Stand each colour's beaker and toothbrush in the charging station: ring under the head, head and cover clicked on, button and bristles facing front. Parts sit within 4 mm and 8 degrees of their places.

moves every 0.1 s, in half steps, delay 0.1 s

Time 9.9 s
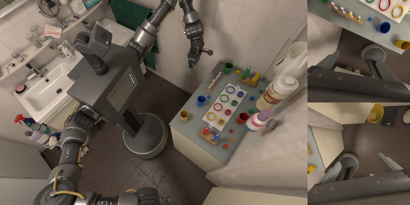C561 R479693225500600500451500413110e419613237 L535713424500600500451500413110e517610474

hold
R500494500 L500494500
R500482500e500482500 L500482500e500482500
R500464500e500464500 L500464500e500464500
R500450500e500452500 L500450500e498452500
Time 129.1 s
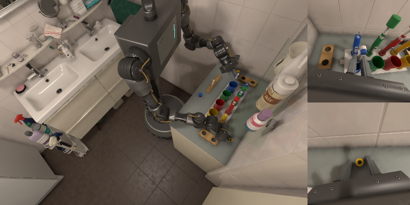C561 R587772314564570468455500411045e477729350 L608737409546562437419500441013e545728499

L550454452
L539466460
L530478467
L519490477e510496472
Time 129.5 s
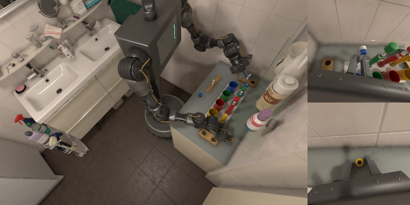C561 R587772314564570468455500411045e477729350 L618728399546562437419500442013e560722488

L508496489500500498500
hold
hold
hold
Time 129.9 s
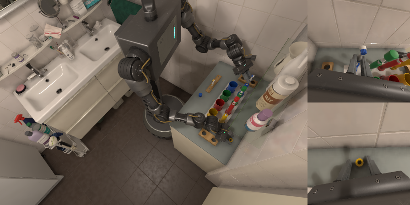C561 R587772314564570468455500411045e477729350 L621726396546562437419501442013e561722484

hold
hold
L500504502
L501508504
L501514504
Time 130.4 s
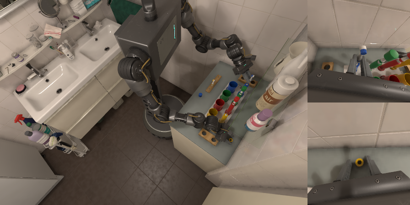C561 R587772314564570468455500411045e477729350 L621727396546562437419501442013e561722484

L500520502
L498526500
L498530500
L500538500
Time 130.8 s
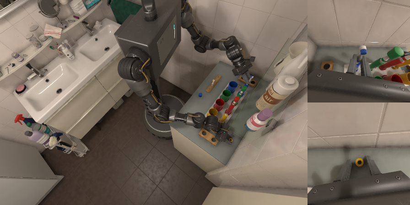C561 R587772314564570468455500411045e477729350 L621730396546562436419501442013e558723486

L502544498
L502544498
hold
L502514500
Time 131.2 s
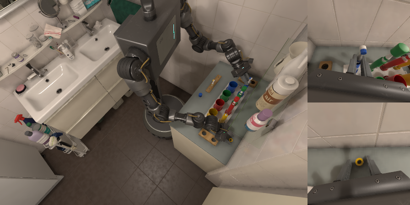C561 R587772314564569468455500411045e477728350 L621733396547560435419501442013e555724488

R506506497502500502500 L502494502
R506504497 L502490500
L500488500
hold
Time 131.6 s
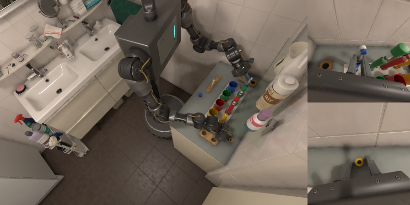C561 R587772314564570468455500411045e477729350 L621733396546562437419501442013e557724487

hold
hold
hold
hold
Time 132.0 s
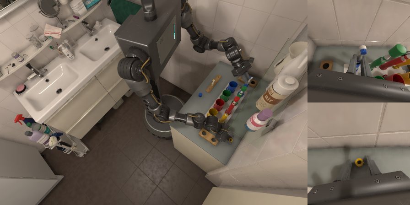C561 R587772314564570468455500411045e477729350 L621732396546562437419501442013e557724487

hold
hold
hold
hold
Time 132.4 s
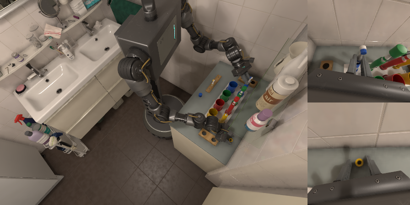C561 R587772314564570468455500411045e477729350 L621732396546562437419501442013e557724487

L500506500
R500500500500500500473 L500510500500500500523
L500510500
hold
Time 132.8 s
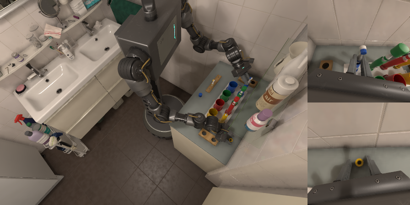C561 R587772314564570468455500411038e477729350 L621733396546562437419501442013e557724487

hold
hold
hold
R500496502 L496498503
R496478503500498500500 L484494518
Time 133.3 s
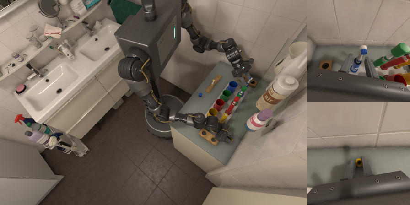C561 R587772314564570468455500411021e477729350 L621733396546562437419501442036e556724487

R493454505 L467494537496502499500
R486428512498496500500 L438502547487508492500
R477410525498494500500e475504494 L414512549480514487500
R469402539500492500500e474506500 L401520553478516485500
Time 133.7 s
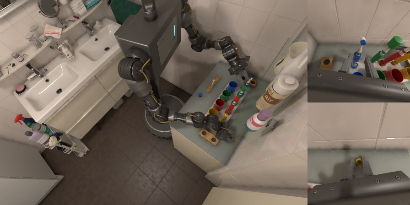C561 R586764315564570469456500410021e475729349 L615733402546559434418500443036e551726494

R466400547500490500500 L397526555480516487500
R470404557500488500500 L397532559485514492500
R475408566500486500500 L400536563491512495493
R484414573500484500500 L404542566500510500500e395482574
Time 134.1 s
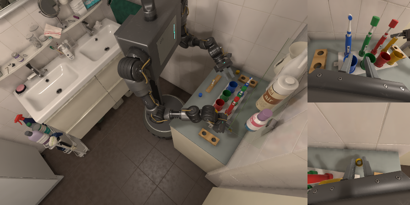C561 R580745324566570473462500407021e471730350 L595738413543546422412500452036e526730512

R489424574500484500500 L410552565507508503500
R494440572500486500500 L425566555511508506500
R501456563500488500500 L441580541515506508500
R505478546500490500500 L468580517517504508500
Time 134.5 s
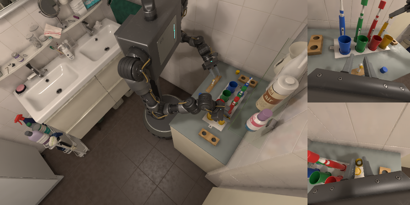C561 R577730338569570480472500404021e473731357 L577748425537549421409500458029e508725525

R507496531 L488568498517502508500
R504504516502496500500 L501538492
R503504506
L498502500
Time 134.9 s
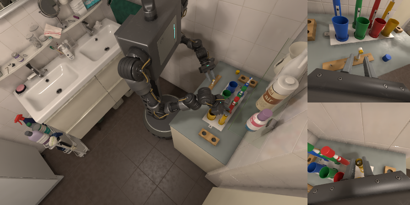C561 R578727345570570483477499403021e474731357 L573761427533558425409500459029e506726524

hold
hold
R499508496 L505518489507500503500
R499518494 L509536480509500505500
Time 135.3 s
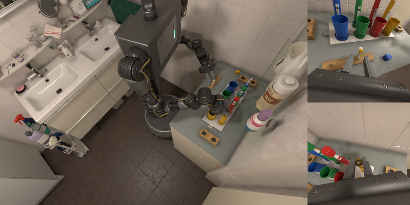C561 R578727345570570484477500403021e474731359 L573761427533558425409500459029e506726524

R499526496 L513544476507500503500
R499530496 L511538478
R498528498 L504522485
R498524500
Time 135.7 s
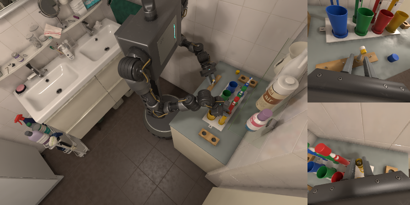C561 R578732344570570484477500403021e472731359 L575768423532562428409500459029e508728519

R498518502
R500514502
hold
hold
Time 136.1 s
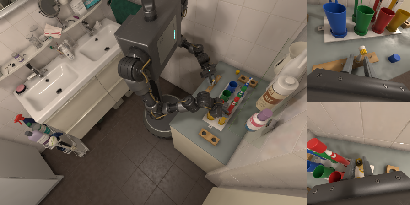C561 R578736345570570484477500403021e470732357 L575769422532562428409500459029e508729518

hold
R500500500500500500519 L500500500500500500471
hold
hold
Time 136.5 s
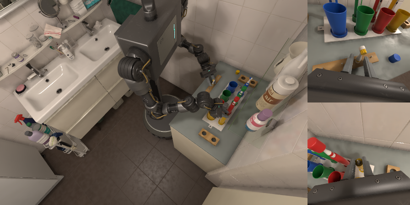C561 R578736344570570484477500403028e470732357 L575769422532562428409500459025e508729518

hold
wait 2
R496498501 L500496500
R479492505 L500476500
R455488513500500502500 L501456496500502500500
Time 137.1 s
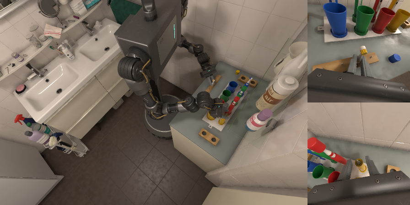C561 R578736344570570484477500403040e469732357 L575769422532562428409500459013e508729518

R434500530502494512500 L500444472500508500500
R422520548503490520506 L502446443500514500500
R421544566503484522500 L504450417500518500500
R428558573503482520500 L506456400500518500500
